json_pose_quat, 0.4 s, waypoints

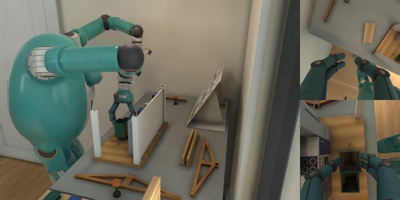R 279 -150 85, -13 -31 -94, -91 41 -1, 43, tips 0 -30 145, 12 30 146, -12 30 146. L 386 247 208, 1 0 -100, -2 -100 0, 22, tips 0 20 146, 12 -19 146, -12 -19 146. Base. Camera 293 -1201 584, 10 93 -35, 99 -11 -1
{"right": {"position": [0.279, -0.150, 0.085], "rotation": [0.140, 0.534, -0.828, 0.097], "gripper": 0.043, "thumb": [0.000, -0.030, 0.145], "index": [0.012, 0.030, 0.146], "middle": [-0.012, 0.030, 0.146]}, "left": {"position": [0.386, 0.247, 0.208], "rotation": [0.002, 1.000, -0.008, 0.003], "gripper": 0.022, "thumb": [0.000, 0.020, 0.146], "index": [0.012, -0.019, 0.146], "middle": [-0.012, -0.019, 0.146]}, "base": [0.000, 0.000, 0.000]}

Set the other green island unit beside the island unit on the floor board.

{"right": {"position": [0.282, -0.146, 0.083], "gripper": 0.028, "thumb": [0.000, -0.013, 0.140], "index": [0.012, 0.017, 0.144], "middle": [-0.012, 0.016, 0.143]}, "left": {"gripper": 0.023, "middle": [-0.012, -0.018, 0.146]}}
